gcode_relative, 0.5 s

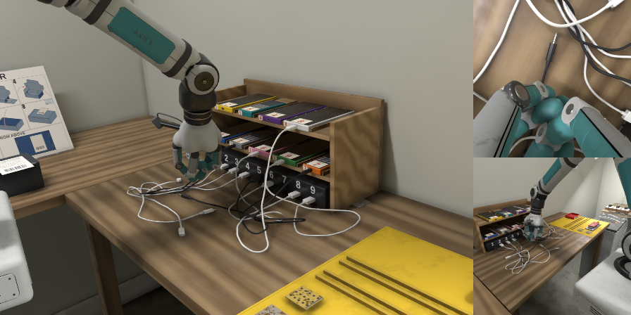R 551 115 63, 1 26 -97, 97 -25 -6, 3, tips 0 -8 145, -21 7 94, 5 7 145, 13 1 117, 8 -8 118. Base. Camera 165 -793 459, 45 83 -34, 86 -50 -7

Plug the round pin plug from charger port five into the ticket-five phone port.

G91 G1 X-6.6 Y16.8 Z11.7 A0.8 B2.1 C14.2 S24.1
M100 (thumb) 0.0 -16.3 -8.3
M100 (index) 114.5 -37.2 16.6
M100 (middle) 10.6 14.9 -3.5
M100 (ring) -15.5 23.4 9.4
M100 (little) -111.9 -33.9 5.3
